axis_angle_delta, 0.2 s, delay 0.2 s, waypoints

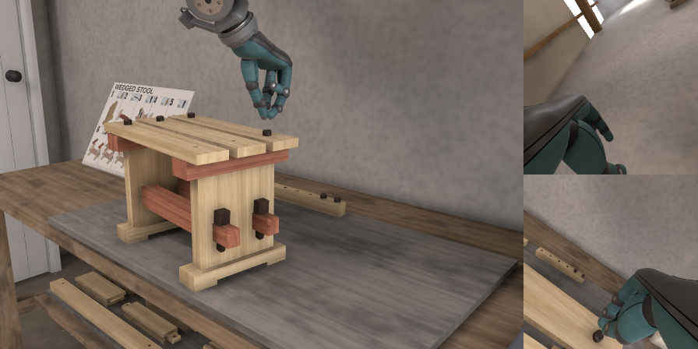R -17 -175 295, -3 -6 -100, 62 -79 3, 0, tips 15 43 124, 24 48 125, 5 49 124, -10 43 56. L 391 -264 987, 69 -72 0, 64 61 -47, 22, tips 16 -21 124, 15 -72 125, 7 -43 74, -10 -40 66. Base. Camera -875 -135 422, 96 -4 -27, -4 -100 0

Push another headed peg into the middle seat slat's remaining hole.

right position: 8.0 -4.6 1.2; rotation: -0.58 -0.81 -0.06 0.1; gripper: 2.8; thumb: 0.0 -1.8 0.1; index: -0.1 1.8 0.1; middle: 0.1 1.9 0.1; ring: 0.0 -0.3 1.0
left position: 0.0 0.0 0.0
